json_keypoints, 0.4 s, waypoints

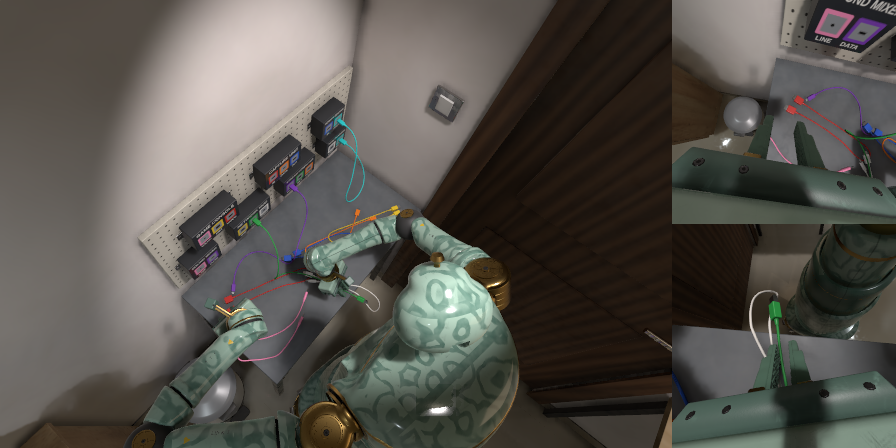R 314 -96 818, -44 -25 -86, -49 87 0, 15. L 424 257 992, 49 8 -87, 17 -99 1, 30. Base. Camera 103 288 2103, 29 -36 -89, -62 -77 11
{"right": {"points": [366.9, -65.9, 921.9, 322.7, -110.7, 818.2, 305.7, -80.3, 818.2]}, "left": {"points": [366.0, 247.4, 1096.4, 428.7, 232.1, 992.2, 420.3, 281.3, 991.8]}, "base": [0.0, 0.0, 0.000]}

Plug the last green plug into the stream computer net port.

{"right": {"points": [366.3, -67.8, 918.0, 318.9, -105.1, 813.8, 309.1, -87.7, 813.9]}, "left": {"points": [367.1, 247.2, 1096.1, 429.7, 232.0, 991.8, 421.3, 281.2, 991.5]}, "base": [0.2, 0.1, 0.000]}
